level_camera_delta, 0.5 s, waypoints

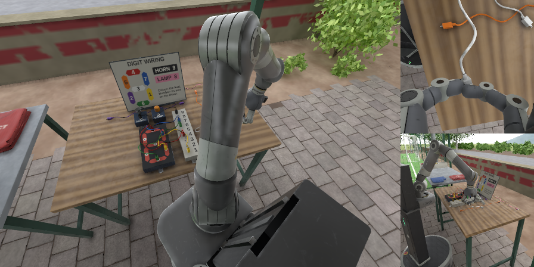R 223 614 571, -20 98 -1, -5 0 100, 0, tips 0 -17 160, 30 126 155, 0 2 151, -30 126 155. Base. Head -41 53. Camera 1559, 0 80 60, 100 0 0

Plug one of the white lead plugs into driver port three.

R520585505499536487500t500516488i500500500m500485491 B500500500
